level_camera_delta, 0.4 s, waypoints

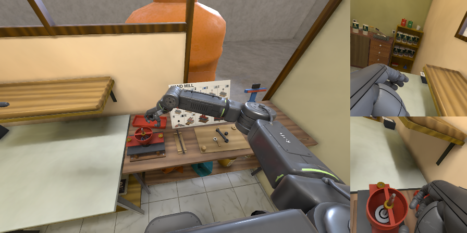R -113 449 376, -10 96 -25, -83 5 55, 18, tips 14 18 90, 14 61 92, 5 37 62, -8 34 56, -18 33 50. L -467 185 198, -36 56 75, 90 0 44, 81, tips 13 10 103, 18 -89 104, 3 -89 105, -11 -90 102, -24 -88 86. Base. Head -9 46. Camera 667, 0 72 70, 100 0 0

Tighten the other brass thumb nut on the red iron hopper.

R528586505494489509501m500500500r500500500l500500500 L500500500500500500500 B500500500
